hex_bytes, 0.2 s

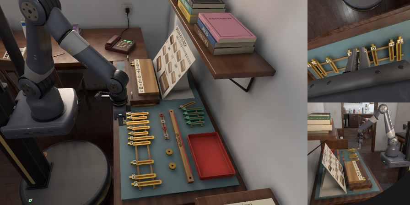R -117 703 621, -1 100 -1, -14 0 99, 7. Base. Camera 830, 3 68 73, 100 -4 0

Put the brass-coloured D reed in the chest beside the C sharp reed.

85DA5F808800800800FFC800800800
